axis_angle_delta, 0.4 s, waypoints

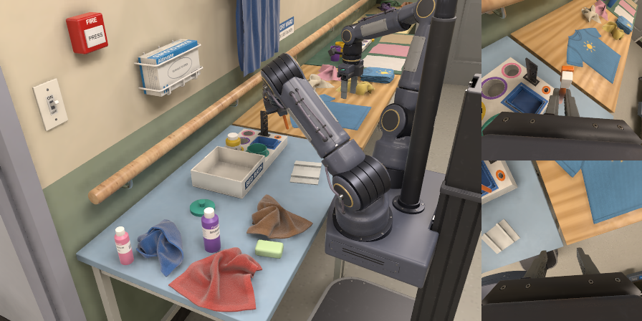R 314 -410 222, 0 0 -100, -17 -99 0, 58. L 508 -241 169, 22 -67 -71, -80 -53 26, 10. Base. Camera -179 1089 830, 48 -72 -50, -84 -54 -4

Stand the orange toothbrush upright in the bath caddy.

right position: 0.0 0.0 0.0
left position: 2.3 -1.7 -0.4; rotation: 0.20 -0.68 -0.71 16.9; gripper: 0.7
base: 0.0 0.0 0.0
